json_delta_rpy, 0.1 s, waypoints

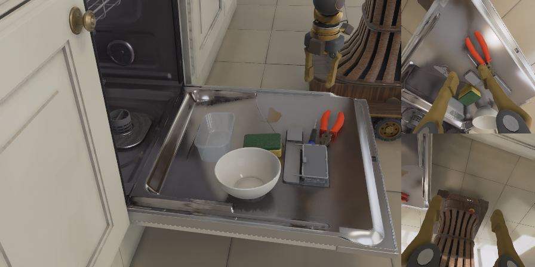R 430 10 328, 0 0 -100, 0 -100 0, 100. L 264 434 141, 0 0 -100, -87 48 0, 42. Camera 337 1472 687, 20 -79 -58, -98 -20 -5

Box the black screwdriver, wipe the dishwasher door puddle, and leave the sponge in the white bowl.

{"right": {"position": {"x": 0.5, "y": 0.2, "z": 0.0}}, "left": {"position": {"x": 7.8, "y": 11.8, "z": -20.0}, "rotation": {"roll": 0.3, "pitch": -0.3, "yaw": 10.5}}}
